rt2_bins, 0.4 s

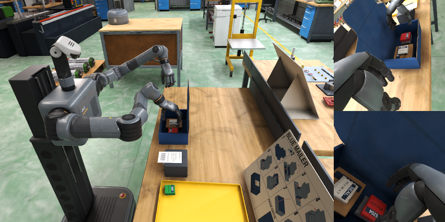R 521 145 126, 0 1 -100, 100 1 0, 64, tips 17 6 124, 27 86 125, 6 87 125, -16 87 121. L 468 463 194, -12 0 -99, -59 80 7, 34, tips 17 -22 124, 26 -72 125, 6 -72 125, -15 -73 121. Base. Camera 591 -912 843, -7 84 -53, 100 7 -4

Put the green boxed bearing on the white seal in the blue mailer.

0 122 53 130 127 127 130 84 128 128 128 128 128 128 128 128 128 128 128 128 128 128 128 128 128 128 163 128 128 128 128 128 128 128 128 128 128 128 128 128 128 128
